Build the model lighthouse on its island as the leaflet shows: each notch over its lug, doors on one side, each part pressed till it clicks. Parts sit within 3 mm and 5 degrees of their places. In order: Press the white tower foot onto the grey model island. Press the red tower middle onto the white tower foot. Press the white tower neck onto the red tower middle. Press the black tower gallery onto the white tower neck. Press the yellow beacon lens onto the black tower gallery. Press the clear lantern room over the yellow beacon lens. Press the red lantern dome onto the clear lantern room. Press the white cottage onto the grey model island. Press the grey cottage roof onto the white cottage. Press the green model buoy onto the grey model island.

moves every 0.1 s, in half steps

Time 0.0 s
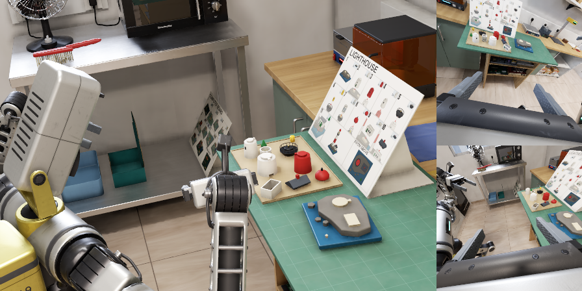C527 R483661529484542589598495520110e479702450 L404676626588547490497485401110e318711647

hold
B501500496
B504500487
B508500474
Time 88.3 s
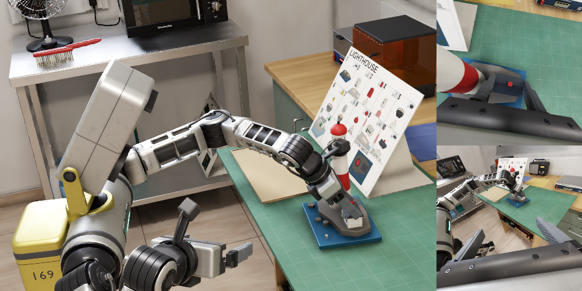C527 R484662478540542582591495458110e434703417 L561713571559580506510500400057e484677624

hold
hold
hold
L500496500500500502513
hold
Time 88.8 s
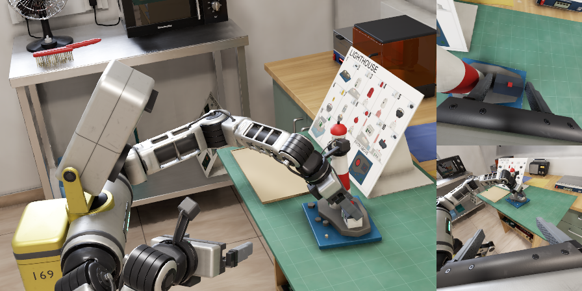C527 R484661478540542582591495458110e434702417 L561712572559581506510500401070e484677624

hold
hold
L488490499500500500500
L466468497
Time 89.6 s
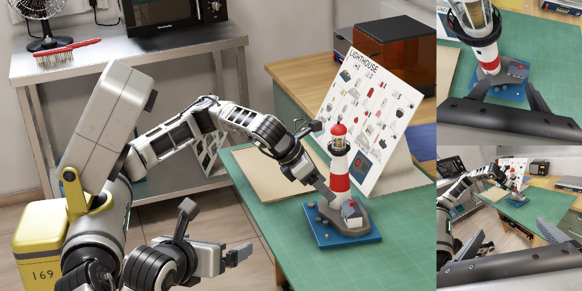C527 R484661478540542582591495458110e434702417 L544700578558581509516500401070e478670632

L437496584500484504500
L447508594500484504500
L451514597498484504500
L452518599498484506500
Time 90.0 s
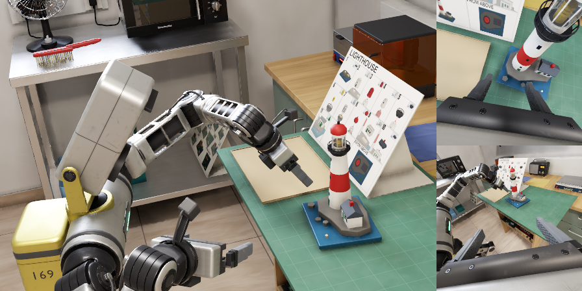C527 R484661478540542582591495458110e434702417 L533702598555582515527499404070e468672648

L454518599500484504500
L456516599500484504500
L458516599500484504500e432516553
L462516599500484504500e430514547
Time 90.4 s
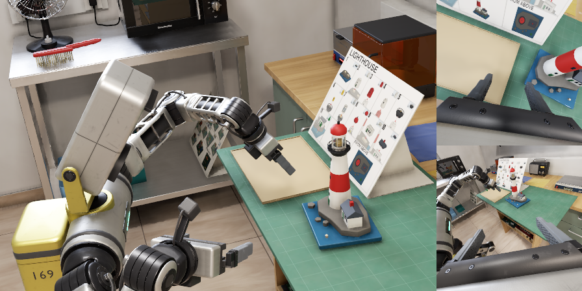C527 R484661478540542582591495458110e434702417 L525705616551584520537500407070e454676661

L468516600500484504500
L474516602500484504500
L478516605500484504500
L484516605500484502500
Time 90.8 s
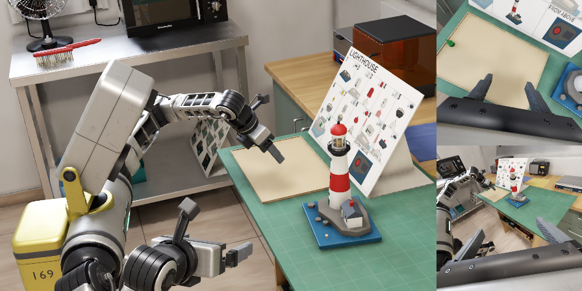C527 R484661478540542582591495458110e434702417 L518709641546585526549500413070e440681669

L488516605500484502500
L488516605498484502500
L490514606498484502500
L490514606500484502500
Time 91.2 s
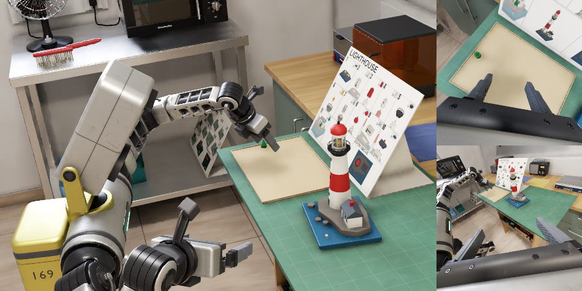C527 R484661478540542582591495458110e434702417 L516712664541586529559500419070e430685672

L490516606500484504500
L490518606498484502500
L491522594498486502500
L492528576500488502500
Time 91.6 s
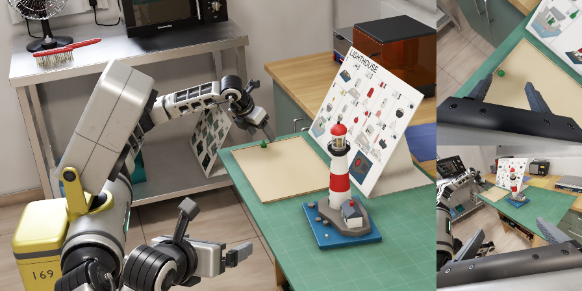C527 R484661478540542582591495458110e434702417 L514716685536588532567500426070e425687673

L496522550500492500500
L498512522
hold
hold
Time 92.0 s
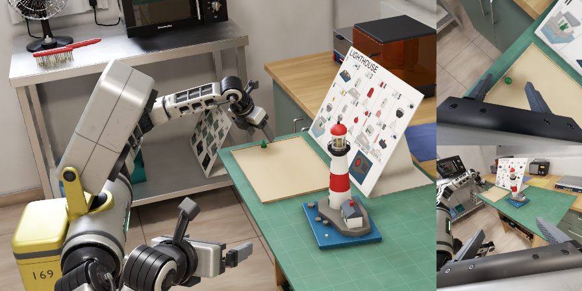C527 R484661478540542582591495458110e434702417 L514719690535588533569500428070e424687674

hold
L506516504500500500461
L510534507
L508538507
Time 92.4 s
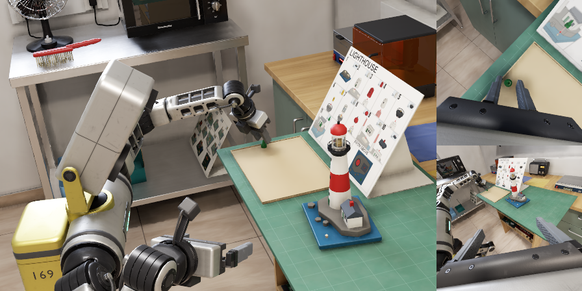C527 R484661478540542581591495458110e434702417 L515724691535588533569500428031e425688673

L504528502
L502516500
hold
L500500500
hold
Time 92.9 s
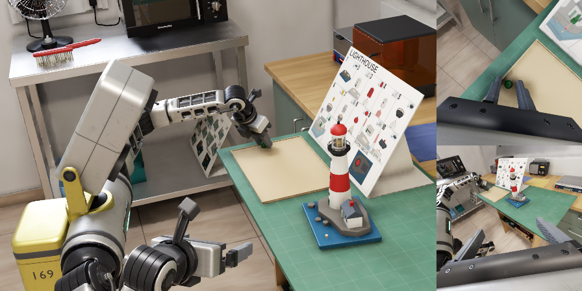C527 R484661478540542582591495458110e434702417 L515726691535588533569500428031e425688673

L500500500500500500469
hold
hold
hold
L500494498
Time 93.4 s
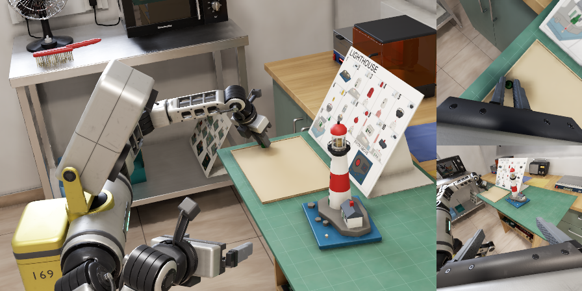C527 R484661478540542582591495458110e434702417 L515726691535588533569500428016e425688673

L503474486500502500500
L506452468500504500500
L511456437500510500500
L515472407500516500500e518486495
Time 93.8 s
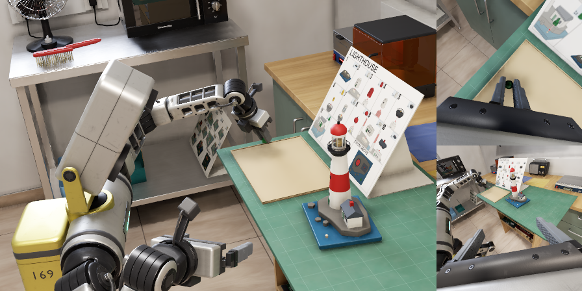C527 R484661478540542582591495458110e434702417 L517719684536588532566500425016e426687673

L518484393500518500500e523484494
L518492389500518502500
L518498389500518502500
L519500387500518500500
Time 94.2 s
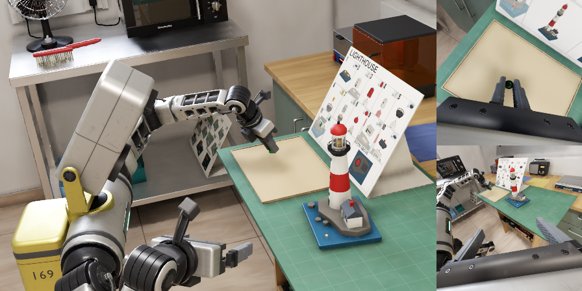C527 R484661478540542582591495458110e434702417 L520717660540588527555501417016e433684672

L519498387498518500500
L518498389498518500500
L518498389500518500500
L519498387500518500500e560482470
